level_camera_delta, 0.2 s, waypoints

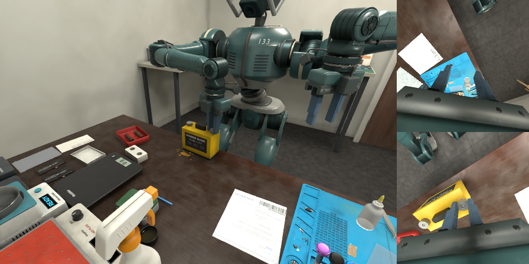R 54 320 605, 0 100 0, 62 0 -78, 21. L 315 204 448, 0 100 0, 97 0 25, 50. Base. Camera 436, 0 48 88, 100 0 0

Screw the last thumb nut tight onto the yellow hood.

R500500500500518500489 L500500500 B500500500
